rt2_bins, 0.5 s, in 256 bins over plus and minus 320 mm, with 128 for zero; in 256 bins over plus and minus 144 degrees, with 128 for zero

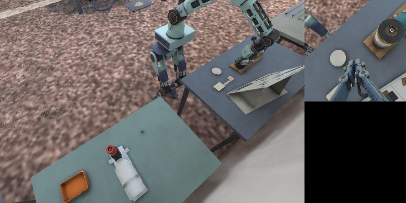R 511 188 963, -32 18 -93, 47 88 1, 4. Base. Camera 780 -755 1690, -43 29 -86, 59 81 -2

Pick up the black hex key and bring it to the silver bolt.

0 125 165 145 115 103 168 255 128 128 128
